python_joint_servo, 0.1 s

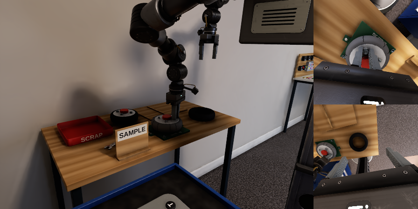R joints 114 43 -121 124 -69 6 -2, 440 -300 1170, 0 0 -100, -19 -98 0, 110. L joints 73 0 -116 85 -63 -15 4, 428 24 913, 0 0 -100, -16 99 0, 19. Torso joints 946. Base. Camera -58 769 1255, 60 -74 -30, -78 -63 1
right.servo_j([1.982, 0.758, -2.105, 2.166, -1.206, 0.112, -0.034])
right.gripper.move(0.110)
left.servo_j([1.271, -0.003, -2.021, 1.478, -1.098, -0.258, 0.078])
left.gripper.move(0.019)
torso.move(0.946)
base.move(0.000, 0.000, 0.000)

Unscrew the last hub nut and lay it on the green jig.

left.servo_j([1.264, 0.001, -2.003, 1.477, -1.115, -0.265, 0.127])
left.gripper.move(0.010)
